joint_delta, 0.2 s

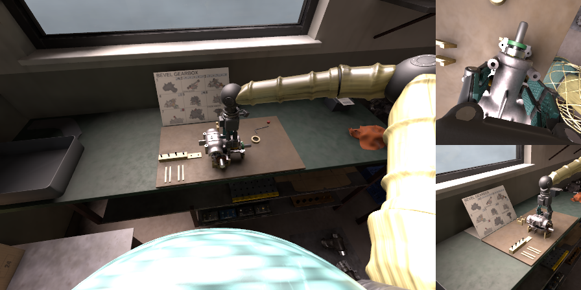R joints 102 35 66 108 95 72 154, 692 -75 133, -1 -1 -100, -99 -11 1, 70. Torso joints 710. Base. Head -2 49. Camera 129 -3 735, 66 -2 -75, -3 -100 0

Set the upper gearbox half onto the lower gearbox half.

R499508501502501495496470 B500500500
